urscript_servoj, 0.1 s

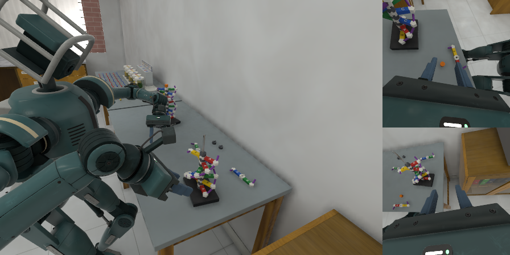R joints 83 74 -57 111 -82 69 0, 495 -273 1094, 56 45 -69, 63 -78 0, 44. L joints 32 74 -34 130 -72 62 -43, 342 167 931, 6 -72 -69, -100 -8 0, 44. Torso joints 337. Base. Camera 529 -630 1429, -4 89 -46, 100 6 4
servoj([1.4484, 1.2859, -1.0024, 1.9405, -1.4293, 1.1976, -0.0081]) # right
rq_move(153) # right
servoj([0.5550, 1.2931, -0.5947, 2.2674, -1.2493, 1.0739, -0.7521]) # left
rq_move(152) # left
set_torso([0.337])
set_base([0.000, 0.000, 0.0000])

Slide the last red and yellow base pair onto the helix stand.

servoj([1.4423, 1.3725, -0.9541, 1.8312, -1.3025, 1.2609, -0.1973]) # right
servoj([0.5396, 1.1491, -0.7040, 2.3050, -1.4151, 1.0891, -0.7285]) # left
set_base([0.000, 0.000, 0.0001])
